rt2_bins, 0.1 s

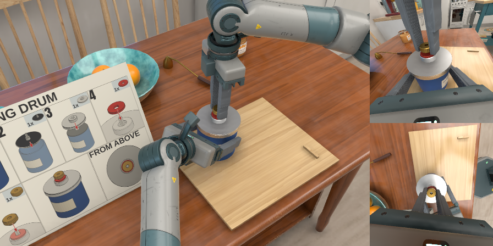R 609 -380 151, 0 0 -100, -82 57 0, 29. L 609 -383 63, -2 -88 -47, -100 2 0, 103. Camera 284 215 786, 41 -57 -71, -82 -58 -1

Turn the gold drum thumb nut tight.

0 128 128 128 128 128 128 255 128 128 128 128 128 128 69
